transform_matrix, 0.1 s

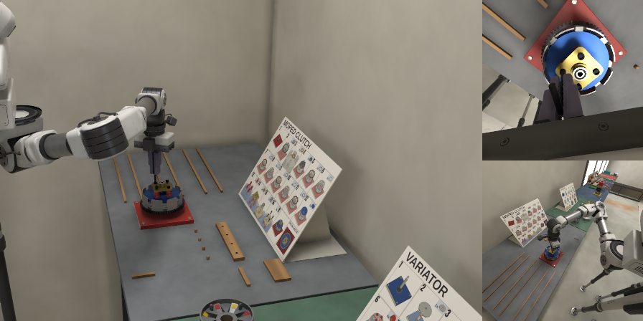R 610 48 144, 0 0 -100, 81 -59 0, 4. Base. Camera 347 -1602 903, 28 87 -40, 95 -30 3
matrix: 0.585 0.811 -0.004 0.610 0.811 -0.585 0.001 0.048 -0.001 -0.004 -1.000 0.144; gripper: 0.004
base: 0.000 0.000 0.000

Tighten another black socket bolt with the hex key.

matrix: 0.893 0.449 -0.003 0.609 0.449 -0.893 0.003 0.047 -0.001 -0.004 -1.000 0.144; gripper: 0.000
